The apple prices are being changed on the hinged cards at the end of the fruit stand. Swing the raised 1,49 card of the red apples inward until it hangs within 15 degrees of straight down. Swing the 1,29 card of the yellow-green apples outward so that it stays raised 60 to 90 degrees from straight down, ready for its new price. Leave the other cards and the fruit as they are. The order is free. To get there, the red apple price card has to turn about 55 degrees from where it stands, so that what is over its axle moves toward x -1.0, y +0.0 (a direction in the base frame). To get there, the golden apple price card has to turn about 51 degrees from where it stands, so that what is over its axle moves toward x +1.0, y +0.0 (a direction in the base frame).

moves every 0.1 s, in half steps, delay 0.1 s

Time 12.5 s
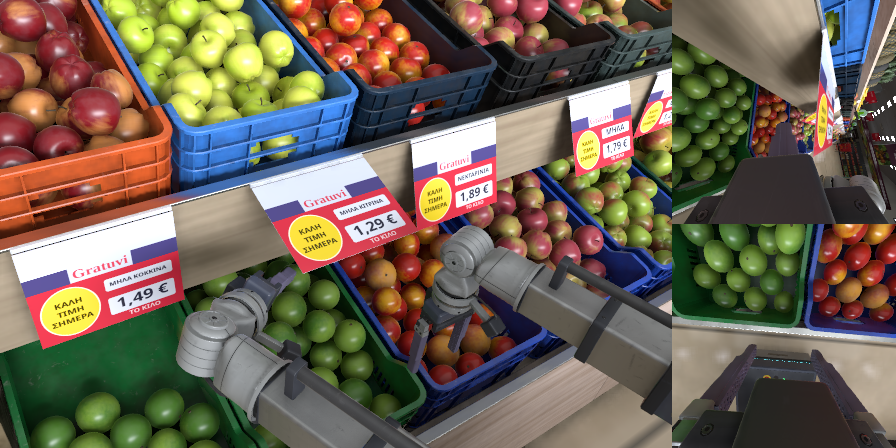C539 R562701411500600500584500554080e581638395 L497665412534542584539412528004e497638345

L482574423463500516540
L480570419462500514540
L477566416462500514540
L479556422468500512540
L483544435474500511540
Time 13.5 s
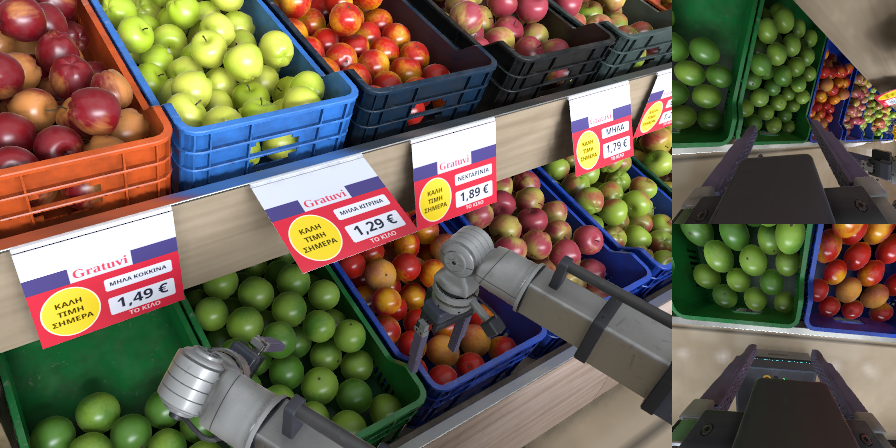C539 R562701411500600500584500554080e581638395 L491685388525574563551435557080e497638335

hold
hold
hold
hold
hold
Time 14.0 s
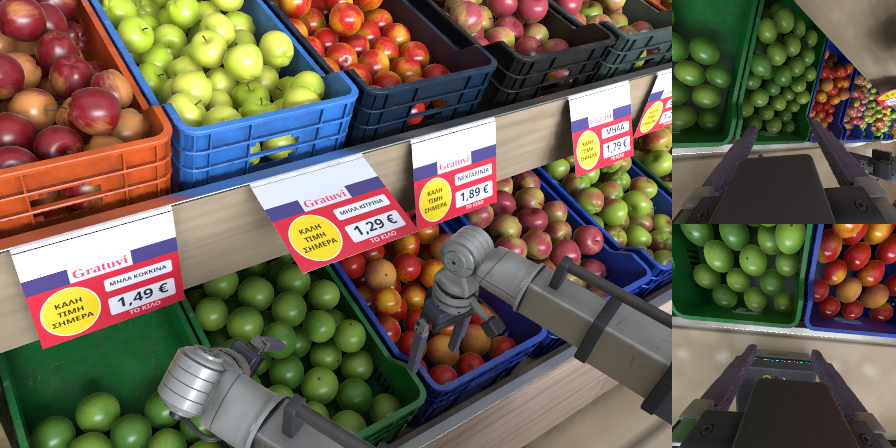C539 R562701411500600500584500554080e581638395 L491685388525574562551435557080e497638335

hold
hold
hold
hold
hold
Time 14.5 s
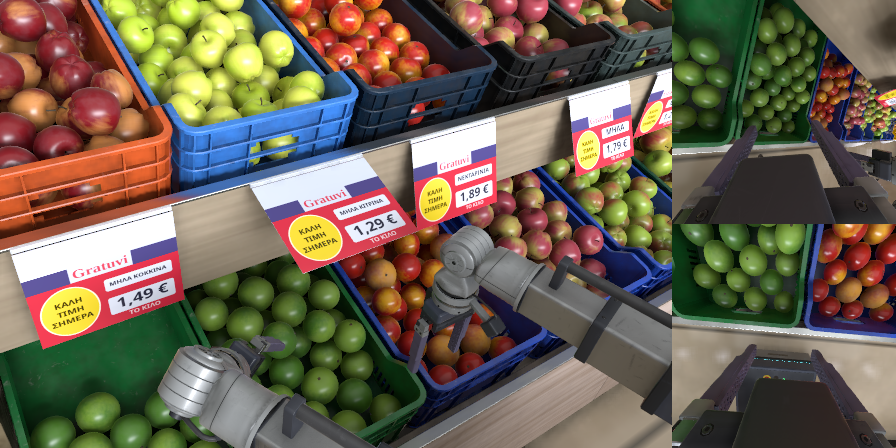C539 R562701411500600500584500554080e581638395 L491685388525574563551435557080e497638335

done
